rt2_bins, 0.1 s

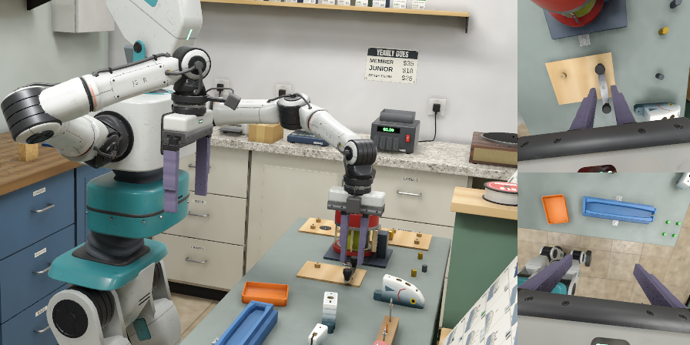R 320 -340 271, 0 0 -100, 0 -100 0, 128. L 580 58 60, 1 0 -100, 100 1 1, 30. Base. Camera 877 -1585 654, -31 92 -23, 94 33 5

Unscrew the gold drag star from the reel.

0 128 128 128 128 128 128 0 127 131 142 128 129 105 132 128 128 128
